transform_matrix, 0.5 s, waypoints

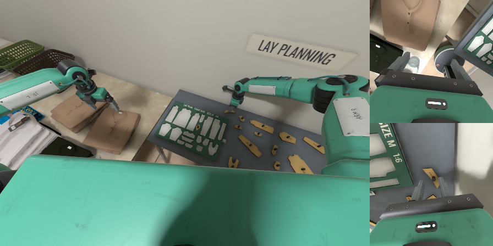R 687 -281 54, 1 1 -100, 94 -33 0, 38. L 486 438 249, 0 0 -100, 0 -100 0, 110. Base. Camera 124 6 748, 51 4 -86, 7 -100 0
right matrix: 0.334 0.943 0.007 0.687 0.942 -0.334 0.009 -0.281 0.011 0.003 -1.000 0.054; gripper: 0.038
left matrix: 1.000 0.000 -0.001 0.486 0.000 -1.000 -0.001 0.438 -0.001 0.001 -1.000 0.249; gripper: 0.110
base: 0.000 0.000 0.000

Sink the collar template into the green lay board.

right matrix: 0.334 0.943 0.011 0.691 0.943 -0.334 0.006 -0.288 0.009 0.008 -1.000 0.049
left matrix: 1.000 0.001 -0.001 0.486 0.001 -1.000 -0.001 0.438 -0.001 0.001 -1.000 0.249
